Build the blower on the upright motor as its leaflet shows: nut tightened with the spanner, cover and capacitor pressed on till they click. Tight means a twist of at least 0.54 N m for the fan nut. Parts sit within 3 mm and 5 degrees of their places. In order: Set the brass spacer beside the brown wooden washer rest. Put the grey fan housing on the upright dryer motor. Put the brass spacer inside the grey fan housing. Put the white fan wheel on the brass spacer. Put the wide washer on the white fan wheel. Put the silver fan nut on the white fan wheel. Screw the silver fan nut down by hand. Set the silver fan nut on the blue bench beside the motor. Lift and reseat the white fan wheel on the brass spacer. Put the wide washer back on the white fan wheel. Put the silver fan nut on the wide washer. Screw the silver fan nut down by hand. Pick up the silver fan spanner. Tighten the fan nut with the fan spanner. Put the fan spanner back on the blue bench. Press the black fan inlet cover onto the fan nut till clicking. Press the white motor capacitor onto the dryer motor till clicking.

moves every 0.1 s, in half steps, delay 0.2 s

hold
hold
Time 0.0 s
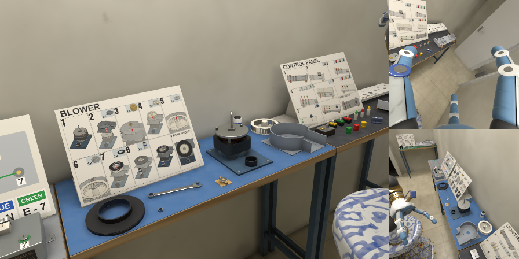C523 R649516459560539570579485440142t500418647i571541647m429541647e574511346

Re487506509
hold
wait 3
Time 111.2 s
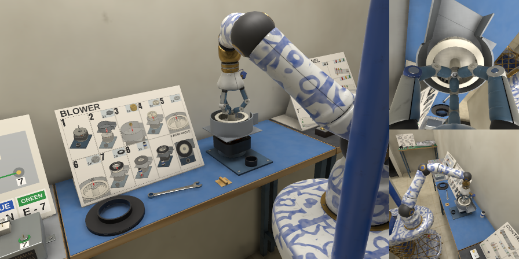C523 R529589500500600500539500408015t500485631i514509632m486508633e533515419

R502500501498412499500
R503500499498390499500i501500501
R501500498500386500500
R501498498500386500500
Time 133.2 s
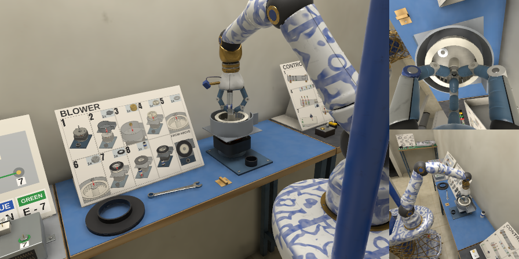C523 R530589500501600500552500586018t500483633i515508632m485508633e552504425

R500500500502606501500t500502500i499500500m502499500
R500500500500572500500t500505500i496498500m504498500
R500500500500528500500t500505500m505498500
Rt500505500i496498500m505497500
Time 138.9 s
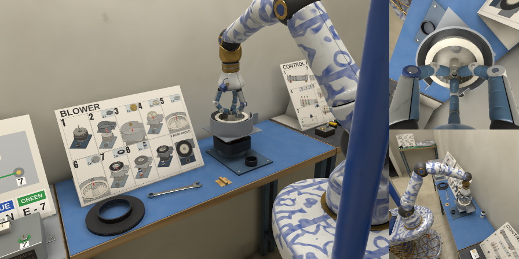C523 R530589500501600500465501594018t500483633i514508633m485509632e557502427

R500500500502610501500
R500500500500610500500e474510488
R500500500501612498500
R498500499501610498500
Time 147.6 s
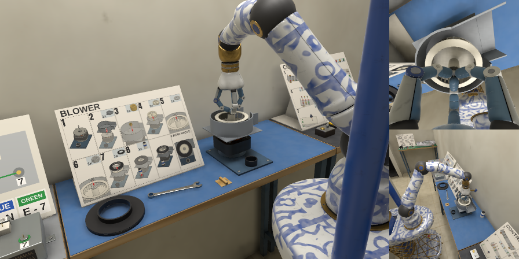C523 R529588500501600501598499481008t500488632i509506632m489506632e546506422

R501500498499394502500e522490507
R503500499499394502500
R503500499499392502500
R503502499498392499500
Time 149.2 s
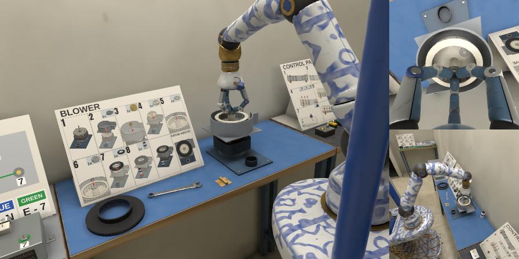C523 R529588499501600499400501498008t500489631i511506632m490507632e563501430

R503502499500394500500
R503502499497392501500t500505497i491495494
R503502499497392501500
R503502499499394502500
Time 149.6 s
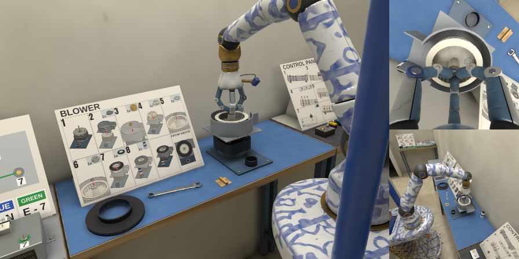C523 R529588500501600499433500426008t500489631i510506632m490507632e567500432

R501504498499394502500e508500505
R501504498500422500500
R501504498500464500500
hold
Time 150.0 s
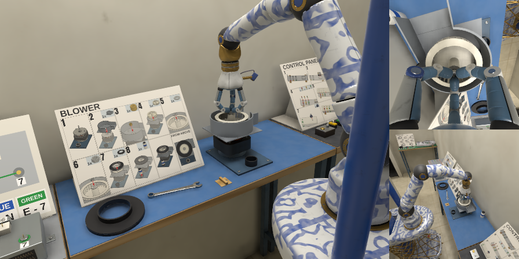C523 R529588499501600500491500400008t500488631i510506632m490507632e569500434

hold
R500500500500500500500
hold
hold
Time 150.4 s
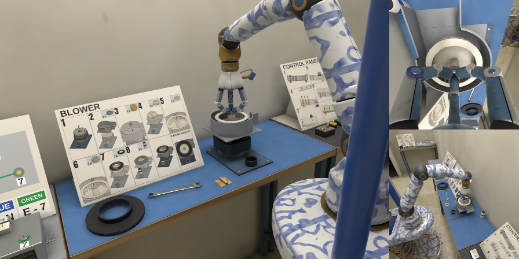C523 R529588500501600500493500400008t500489631i510506632m490507632e570500434

hold
Rt500504498i493496496m506496496
Rt500502499i497498498m503499498
Rt500499500i501500500m499500500
Ri501501500m499501500
Rt500498500i502501500m498501500
Rt500497500i503502500m497502500
Rt500497500
hold
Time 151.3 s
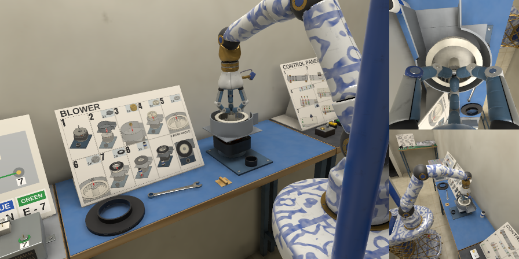C523 R529588499501600500493500400013t500486632i512507632m488508632e570500434

R500500500500506500500t500498501
R500500500500544500500i501500501m499500501
R503502499500588500500
R503502499500610500500
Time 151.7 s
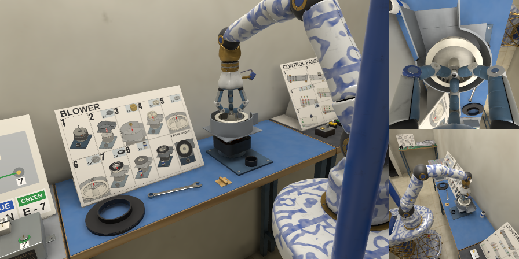C523 R529588500501600500479500402016t500484632i514508632m486509632e569500433

R502500501501614498500
R500500500501614498500
R500500500500616500500
R500500500500616500500
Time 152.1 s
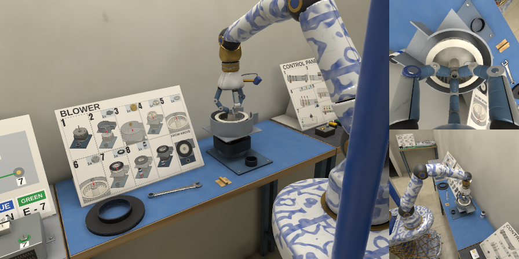C523 R530588499501600500413501450017t500484632i514508633m486509633e566500432

R500500500500616500500
R500498500501616498500e476504490
R500498500501614498500
R500500500500614500500
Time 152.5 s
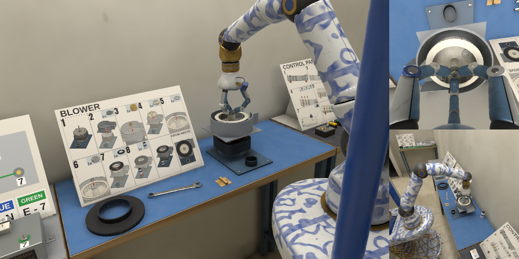C523 R530588500501600500406501535017t500484633i514508633m486509633e562501430

R502500501500616500500
R502500501500616500500
R500500500501614498500i500501500
R500500500501614498500
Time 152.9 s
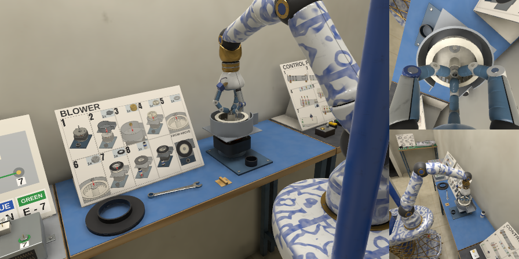C523 R530588500500600499477501597017t500483632i514508633m486509633e559501428

R500498500503616499500e474506486
R500498500502616501500
R498500499500614500500
R500500500501616498500
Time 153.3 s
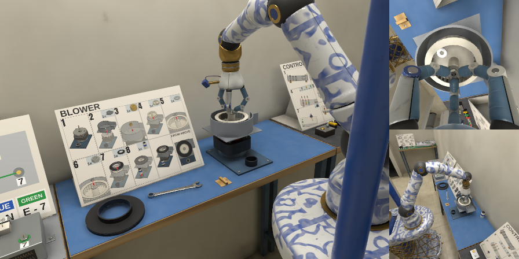C523 R530588500500600500560500580017t500483633i514509633m486509633e553503425

R500500500501616498500
R500500500502614501500
R500498500502614501500
R500500500501616498500e465516488
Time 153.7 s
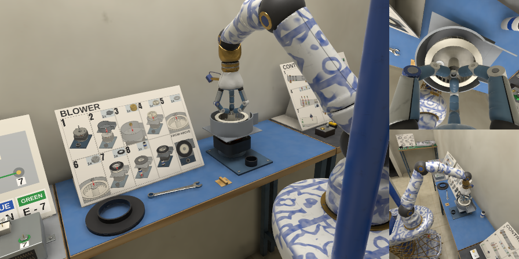C523 R530588500500600500600500506017t500483633i514509633m486509633e549505423

R500500500501610498500t500502500i498498500m502499500
R500500500500570500500t500505500i495497500m504497500
R500500500500526500500m504497500
R500500500t500505500i495497500m504497500
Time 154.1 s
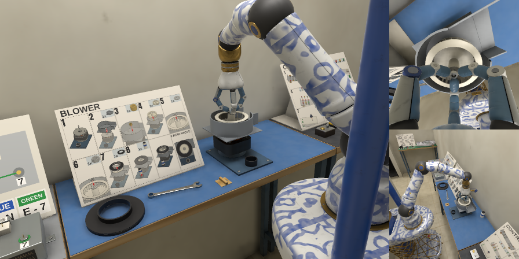C523 R530588500501600500583499445012t500486633i512507633m488507633e543508421

Rt500499500i495497500m500500499
Rt500501499i497498498m503498498
R500500500500500500500t500504497i494497495m506496495
Rt500507496i493496493m509495494
R500500500500494500500t500505497i494497495m507496495
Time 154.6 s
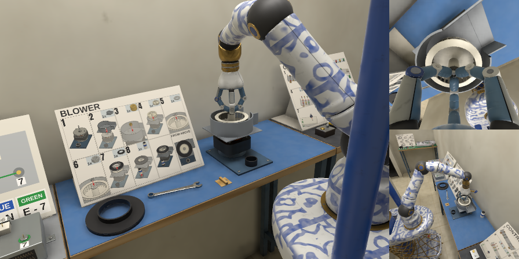C523 R530588500501600500583499444008t500488632i509505633m489506633e543508421

R500502500500456500500t500503497i495497496m506497496
R500502500500412500500t500504497m506496496
R500502500498392499500i494496495
R500500500497386501500t500505497m507496495
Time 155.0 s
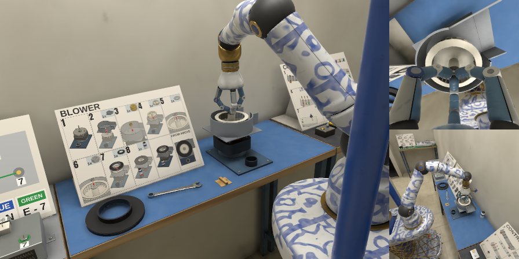C523 R529588500501600501597499475008t500488632i509505632m489506632e545506422

R501500498499386502500t500506497i493496495m508495495
R503500499499386502500i492496494e522490507
R503502499500386500500t500506496
R503502499500386500500
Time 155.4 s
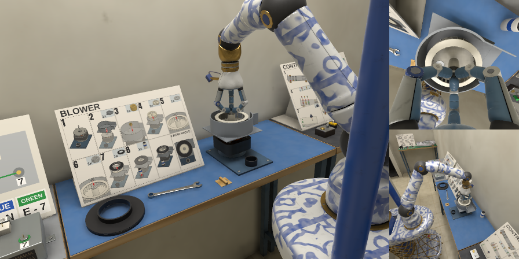C523 R529588500501600500576499565007t500488632i510505632m489506632e551503424

R503502499497384501500
R503502499497386501500
R503502499500386500500
R504502500500386500500
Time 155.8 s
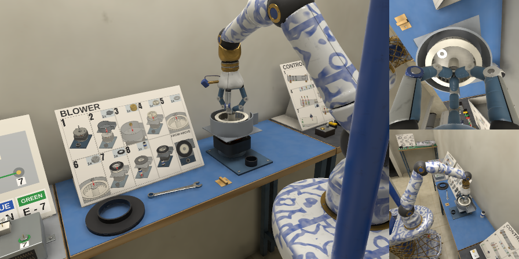C523 R529588500500600500510500599008t500488632i510505632m490506632e556502427

R504502500497386501500
R504502500497392501500
R504502500500430500500
R504502500500474500500
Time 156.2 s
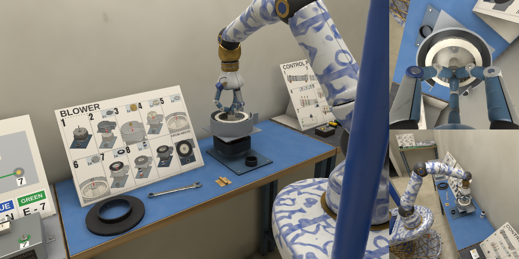C523 R529588499500600500427500569008t500488632i510506632m490506632e561501429

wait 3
R503500502
R503498502
R503496502
R503494502
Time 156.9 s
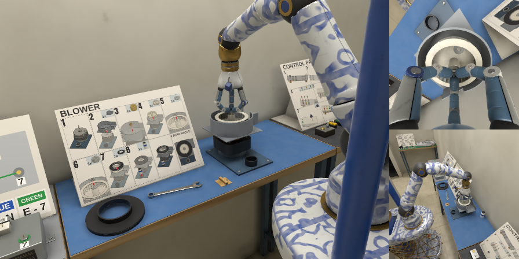C523 R529588499500600500424501565008t500488632i510506632m490506632e561501429

R504492500
R504492500
R503490502i490494492m507494494
R502488501
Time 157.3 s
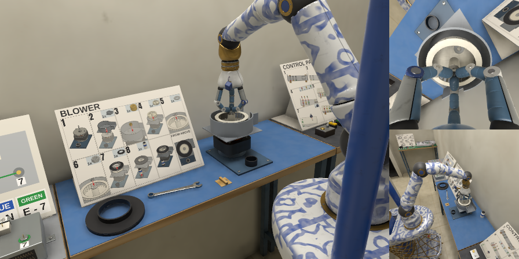C523 R529587499500600500424501565007t500489632i510506633m490506633e562500429

Ri491494493m508495494
Rt500503500i494496496m506498497
Ri494497496
Rt500501504i498499503m502500503
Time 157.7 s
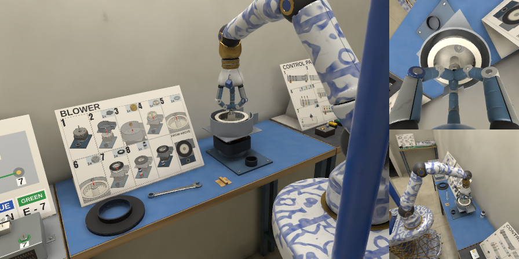C523 R529586500500600500424501565000t500492629i506503630m493503630e562500429

Rt500501503i498499502
Rt500500502i499500501m501500501
R500500500500528500500t500492500i507504499m494504499
R500498500500570500500t500489500i509505498m491505499
R498498499501594498500t500491500
R500498500501602498500i505503500m495503500
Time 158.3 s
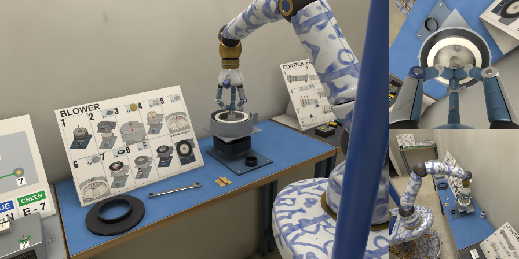C523 R529586500500600500450500587014t500484633i512507632m487507632e561500428

R500500500500604500500
R501500498500604500500
R499500497501604498500
R500500500501604498500
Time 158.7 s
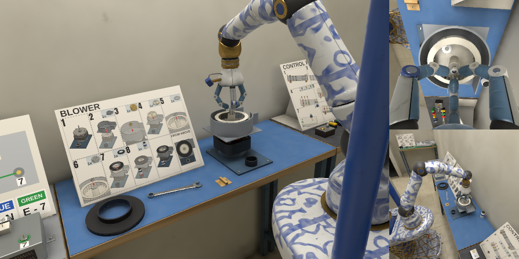C523 R529586499501600499516500599020t500482633i515509632m484509632e558501427

R499500502503604499500e476508490
R500498500502604501500
R499498497500604500500
R502500501500604500500
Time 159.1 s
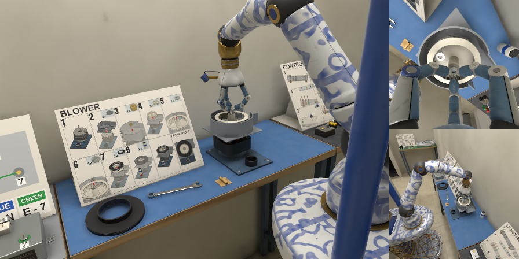C523 R529586499501600500581500558020t500482633i516509632m484509632e553502424

R499502502501602498500
R500502500501602498500
R500502500503604499500e470512488
R500504500502604501500
